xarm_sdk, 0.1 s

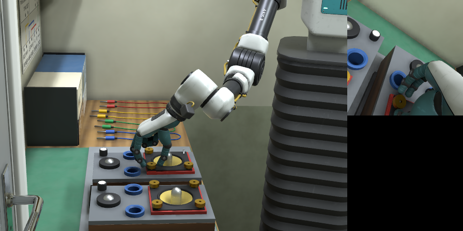R 560 -422 135, 0 0 -100, 18 -98 0, 26, tips 13 26 124, 24 66 125, 6 68 125, -10 40 60, -22 40 55. Base. Camera 1743 -95 697, -92 -21 -34, -24 97 4
arm.set_servo_cartesian([559.6, -422.4, 134.5, 180.0, 0.3, 10.2])
arm.set_gripper_position(232)
arm.move_thumb(13.4, 25.9, 123.8)
arm.move_index(23.9, 66.3, 124.6)
arm.move_middle(6.2, 67.8, 124.7)
arm.move_ring(-10.0, 39.9, 60.3)
arm.move_little(-22.0, 40.0, 54.8)
base.move(0.0, 0.0, 0.0)

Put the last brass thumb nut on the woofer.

arm.set_servo_cartesian([547.9, -419.4, 159.2, 179.9, 0.1, 12.0])
arm.set_gripper_position(251)
arm.move_thumb(13.6, 25.6, 123.8)
arm.move_index(23.3, 67.7, 125.1)
arm.move_middle(6.2, 68.3, 124.8)
arm.move_ring(-10.0, 40.8, 63.9)
arm.move_little(-21.7, 39.6, 56.1)
base.move(0.0, 0.1, 0.0)
